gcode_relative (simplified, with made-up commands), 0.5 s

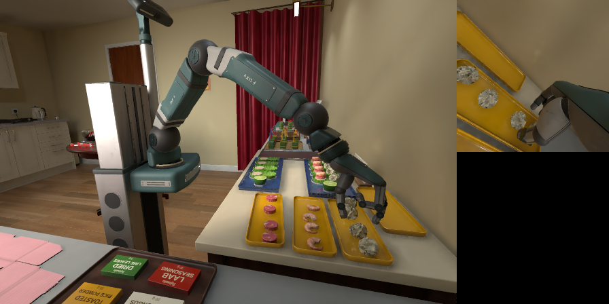R 635 -317 55, -5 -15 -99, 95 -31 0, 28, tips 15 17 124, 15 77 125, 7 43 74. Base. Camera 424 -799 314, -15 96 -23, 99 14 -4

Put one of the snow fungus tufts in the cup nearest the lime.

G91 G1 X0.0 Y-0.4 Z-23.5 A0.0 B0.0 C0.0 S28.5
